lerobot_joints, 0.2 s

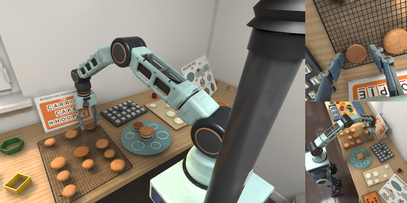R joints -12 61 4 62 -4 56 17, 657 159 48, 1 1 -100, 0 100 1, 66. Torso joints 425. Base. Camera -157 360 647, 69 -53 -50, -59 -80 3
{"j1.pos": -11.9, "j2.pos": 61.5, "j3.pos": 4.4, "j4.pos": 62.0, "j5.pos": -4.3, "j6.pos": 56.0, "j7.pos": 16.5, "grip.pos": 48, "t1.pos": 425.2, "forward.pos": 0.0, "left.pos": 0.0, "turn_left.pos": 0.0}

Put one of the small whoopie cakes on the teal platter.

{"j1.pos": -11.9, "j2.pos": 61.5, "j3.pos": 4.4, "j4.pos": 62.3, "j5.pos": -4.3, "j6.pos": 55.7, "j7.pos": 16.5, "grip.pos": 48, "t1.pos": 425.2, "forward.pos": 0.0, "left.pos": -0.1, "turn_left.pos": 0.0}
